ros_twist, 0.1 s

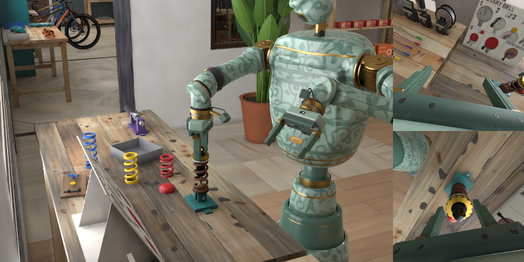R 585 -59 184, 1 -2 -100, 87 48 0, 62. L 540 231 273, 75 -7 -65, -10 -100 0, 110. Base. Camera 1531 946 745, -64 -69 -33, -73 68 -1

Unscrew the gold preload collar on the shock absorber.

right_twist: {linear: {x: 0.000, y: 0.000, z: 0.000}, angular: {x: 0.00, y: 0.00, z: 0.00}}
right_gripper: {position: 0.062}
left_twist: {linear: {x: 0.000, y: 0.000, z: 0.000}, angular: {x: 0.00, y: 0.00, z: 0.00}}
left_gripper: {position: 0.110}
cmd_vel: {linear: {x: 0.000, y: 0.000}, angular: {z: 0.00}}
